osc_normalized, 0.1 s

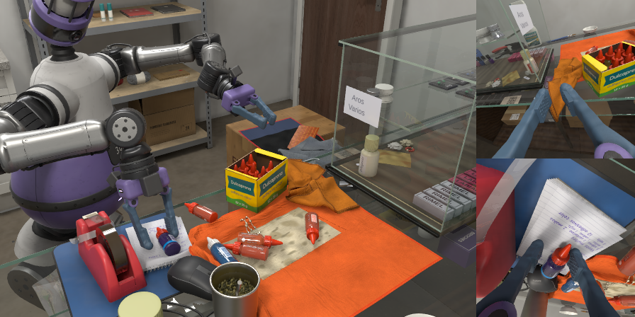R 505 -500 27, 29 -23 -93, 62 78 0, 38. L 640 -111 105, 79 -53 -29, -56 -83 0, 16. Camera 806 -1128 564, -20 85 -48, 97 22 -1

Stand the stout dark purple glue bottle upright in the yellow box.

[-0.007, 0.000, 0.014, 0.000, 0.000, 0.000, 0.23, 0.000, 0.000, 0.000, 0.000, 0.000, 0.000, 0.68]
